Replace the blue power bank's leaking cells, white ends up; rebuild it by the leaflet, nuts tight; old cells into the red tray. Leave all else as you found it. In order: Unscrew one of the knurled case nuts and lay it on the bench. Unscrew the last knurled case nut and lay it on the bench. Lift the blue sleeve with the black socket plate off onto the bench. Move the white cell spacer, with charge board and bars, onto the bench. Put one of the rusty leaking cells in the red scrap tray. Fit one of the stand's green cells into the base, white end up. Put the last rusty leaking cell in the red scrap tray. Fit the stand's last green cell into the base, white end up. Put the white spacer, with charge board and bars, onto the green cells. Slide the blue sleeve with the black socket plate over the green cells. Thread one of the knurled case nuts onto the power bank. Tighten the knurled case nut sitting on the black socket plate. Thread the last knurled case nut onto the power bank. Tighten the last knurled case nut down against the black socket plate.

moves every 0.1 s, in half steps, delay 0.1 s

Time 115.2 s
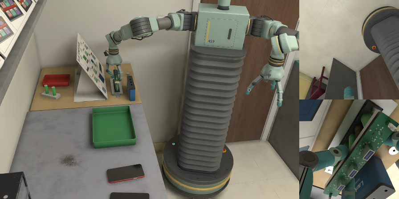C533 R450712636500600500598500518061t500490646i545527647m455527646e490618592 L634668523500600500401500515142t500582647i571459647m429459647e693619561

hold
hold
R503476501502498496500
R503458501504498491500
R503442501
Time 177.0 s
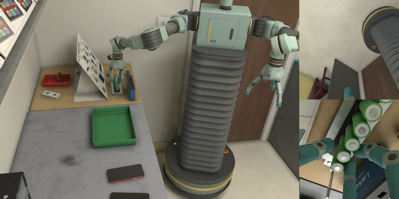C533 R456715628498600502598502518025t500468647i512508646m488508646e504629583 L633668522500600500401500517142t500582647i571459647m429459647e693619558

hold
hold
R502472503t500502500i516509500m484509500
R503448508t500493500i524513500m477513500
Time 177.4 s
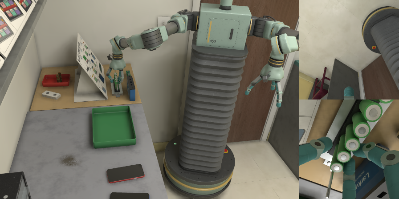C533 R456715628498600502598502518026t500466646i512507647m488507646e504629583 L633668522500600500401500517142t500582647i571459647m429459647e693619558

R513432532i522513500m478513500
R523434563497500499500m487508500
R536448598e457440537
R543462617498500497500t500499500m498501500e441448552
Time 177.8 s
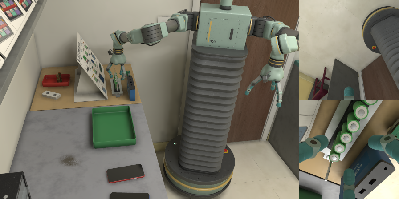C533 R457707632498600501598502518063t500460646i534520647m466520647e503621585 L633668522500600500401500517142t500582647i571459647m429459647e693619558

R548474628
R549488630
R542526611499498498500
R533564586
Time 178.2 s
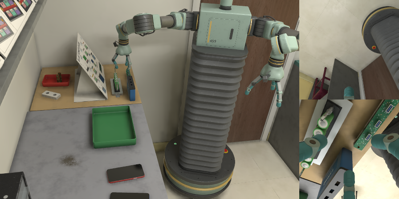C533 R464702651499600500598501518067t500459646i536521647m465521647e492614594 L633668522500600500401500517142t500582647i571459647m429459647e693619558

R522584553499500498500
R514580529
R507552512
R505526504
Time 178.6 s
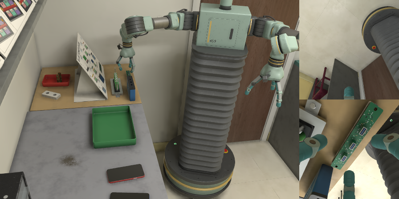C533 R468714662500600499598500518067t500459646i536521647m465521647e482622603 L633668522500600500401500517142t500582647i571459647m429459647e693619558

hold
hold
hold
hold
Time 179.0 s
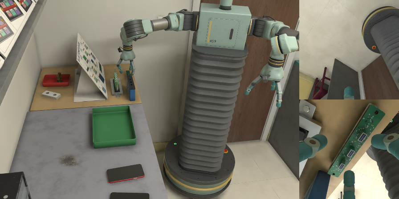C533 R469717662500600500598500518067t500459646i536521647m465521647e481625603 L633668522500600500401500517142t500582647i571459647m429459647e693619558

Rt500503502i507504501m493504501
hold
Rt500504502i507504501m493504501
Rt500507500i508504500m493504500
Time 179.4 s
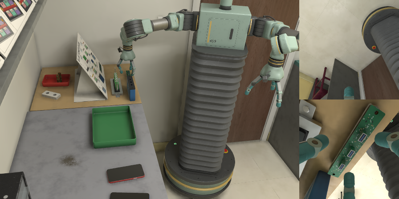C533 R468717662500600500598500518074t500461648i541524648m459524648e481625603 L633668522500600500401500517142t500582647i571459647m429459647e693619558

Rt500508500i508504500m493504500
Rt500508500i508504500m493504500
Rt500508499i507504499m493504499
Rt500508499i506503499m493504499
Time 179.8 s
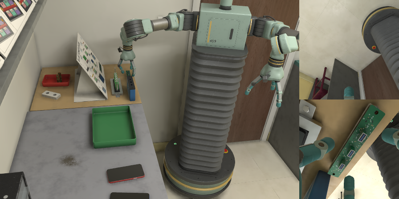C533 R469717662500600500598500518080t500470648i550529648m452528648e481625603 L633668522500600500401500517142t500582647i571459647m429459647e693619558

Rt500508499i504503499m494503499
Rt500507499
hold
hold
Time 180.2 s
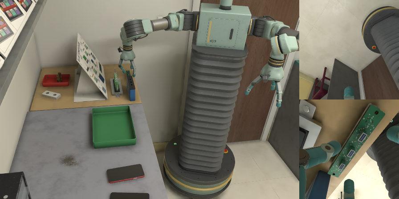C533 R469717662500600500598500518082t500479647i554532647m445531647e481625603 L633668522500600500401500517142t500582647i571459647m429459647e693619558

R501518502
R499538503500498500500
R499552503
R500552504e498540501
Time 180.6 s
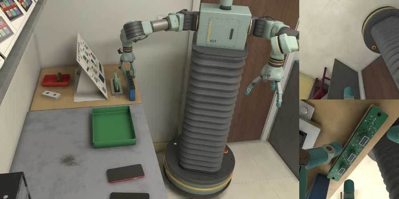C533 R468721662500600500598500518081t500481647i554532647m445531647e481627603 L633668522500600500401500517142t500582647i571459647m429459647e693619558

R502536503
hold
hold
R503498501
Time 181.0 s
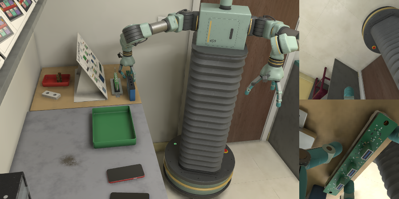C533 R468727663500600500598500519081t500481647i554532647m445531647e480633605 L633668522500600500401500517142t500582647i571459647m429459647e693619558

hold
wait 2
Rt500510500i492495500m509495500
hold
Rt500508500i492495500
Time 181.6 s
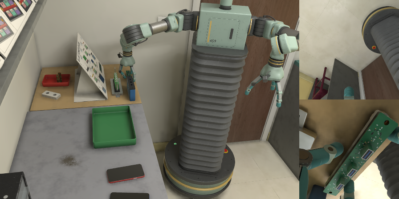C533 R468727663500600500598500519073t500485647i551530647m449529647e480633604 L633668522500600500401500517142t500582647i571459647m429459647e693619558

Rm504498500
Rt500503499i496497499m504497500
Rt500504498i495496499m505496500
Rt500505497i494495498m506495499
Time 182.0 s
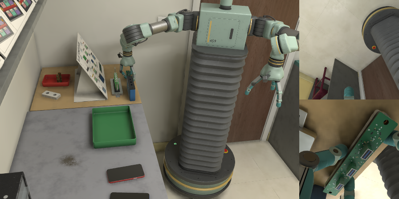C533 R468727663500600500598500519063t500489647i546527647m454527647e480633604 L633668522500600500401500517142t500582647i571459647m429459647e693619558

Rt500506497i495494499m506495499
Rt500506496i496494500
Rt500508496i498495501m503495500
hold
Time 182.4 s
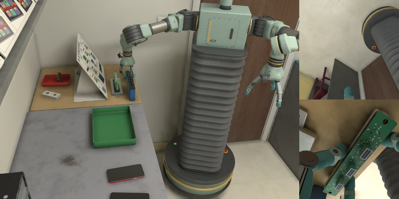C533 R468727662500600500598500519059t500489647i544526646m457526646e480633604 L633668522500600500401500517142t500582647i571459647m429459647e693619558

hold
hold
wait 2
R501488502
R503478501
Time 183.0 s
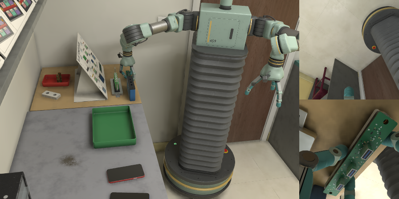C533 R468727663500600500598500519060t500489646i544526647m456526646e480633604 L633668522500600500401500517142t500582647i571459647m429459647e693619558

R503460501
R500442500
R497416495
R490398485
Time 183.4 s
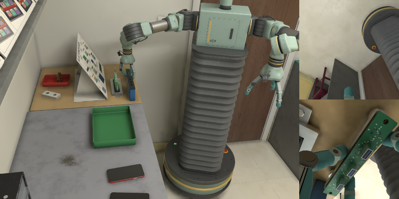C533 R468722662500600500598500519060t500489646i544526647m456526646e481629604 L633668522500600500401500517142t500582647i571459647m429459647e693619558

R474396459
R457410435
R441430414
R433448402
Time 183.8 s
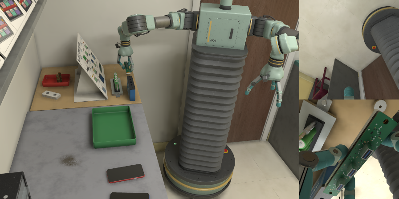C533 R464707657500600499598500519060t500489646i544526647m456526646e486617599 L633668522500600500401500517142t500582647i571459647m429459647e693619558

R435464401
R443478413
R460496440
R477510467
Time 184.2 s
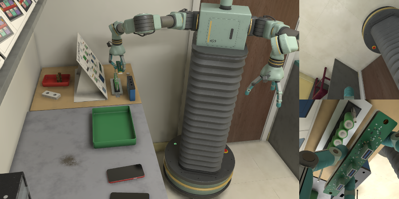C533 R453700641500600500598500519060t500489646i544526647m456526646e494614592 L633668522500600500401500517142t500582647i571459647m429459647e693619558

R491514486
hold
hold
hold
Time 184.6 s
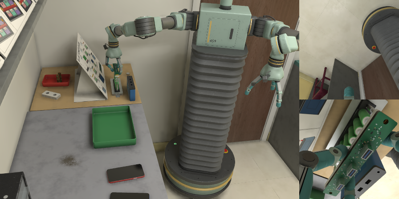C533 R450702636500600500598500519060t500489646i544526647m456526646e495617591 L633668522500600500401500517142t500582647i571459647m429459647e693619558

hold
R504500502
R503502501502500499500
R503508501
R501510502
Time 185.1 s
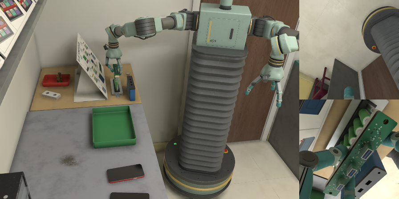C533 R450703636500600500598500519060t500489646i544526647m456526646e495617590 L633668522500600500401500517142t500582647i571459647m429459647e693619558

R501514502503500501500
R502514503
R504514502
R503510501
